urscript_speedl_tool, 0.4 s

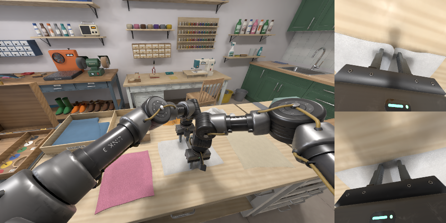R 146 573 325, 0 100 0, -98 0 -18, 38. L 109 573 500, 0 100 0, 98 0 18, 37. Base. Camera 1448, 0 57 82, 100 0 0

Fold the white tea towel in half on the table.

speedl(in_tool([0.001, 0.000, 0.001, 0.00, -0.01, 0.00]), a=5) # right
rq_move(176) # right
speedl(in_tool([-0.001, 0.000, 0.000, 0.00, 0.01, 0.00]), a=5) # left
rq_move(176) # left
set_base([0.000, 0.000, 0.000])
